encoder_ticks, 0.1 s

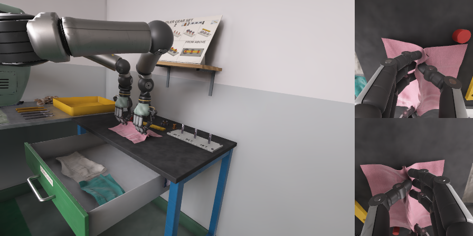R joints 106 39 -121 97 -68 10 -20, 549 -250 835, -1 0 -100, -97 24 1, 0, tips 0 -13 143, 23 -1 144, 0 4 148, -23 -4 144. L joints 102 -14 -124 56 -65 30 -31, 589 -80 836, -1 1 -100, 97 -25 -1, 0, tips 0 16 143, 23 5 144, 0 -1 147, -23 4 144. Torso joints 665. Base. Camera -159 -790 1153, 87 43 -25, 47 -88 11
3255,2489,676,3148,1269,2166,1823,0,0,-13,143,23,-1,144,0,4,148,-23,-4,144,3204,1885,641,2684,1303,2384,1694,0,0,16,143,23,5,144,0,-1,147,-23,4,144,665,0,0,2048

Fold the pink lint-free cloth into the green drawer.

3269,2495,682,3160,1256,2175,1821,0,0,-6,140,23,-1,144,0,-5,144,-23,-5,144,3221,1895,654,2705,1293,2382,1700,1,0,12,141,23,4,144,0,5,144,-23,5,144,665,0,0,2048
